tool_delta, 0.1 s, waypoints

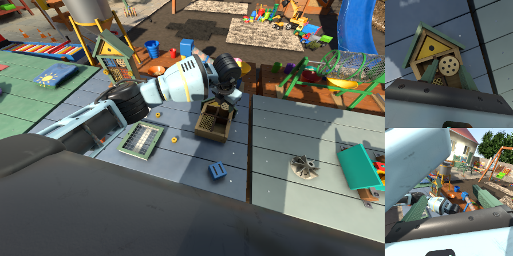R 156 -22 153, -61 7 79, 70 -42 58, 110. L 150 425 407, 22 95 20, 65 0 -76, 51. Base. Head 15 56. Camera 531, 0 83 56, 100 0 0

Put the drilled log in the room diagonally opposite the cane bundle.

R500500500500500500500 L494500517500500500489 B500500500 E501496
